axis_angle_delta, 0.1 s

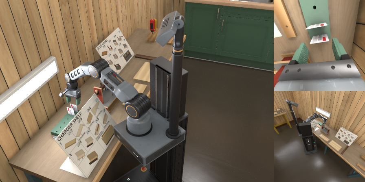R 239 -531 111, 18 10 -98, 49 -87 0, 68. Base. Camera 709 927 1305, -45 -65 -61, -80 60 -5

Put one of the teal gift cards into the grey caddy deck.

position: 0.2 0.0 -1.6; rotation: -0.90 -0.33 -0.29 0.1
base: 0.0 0.0 0.0
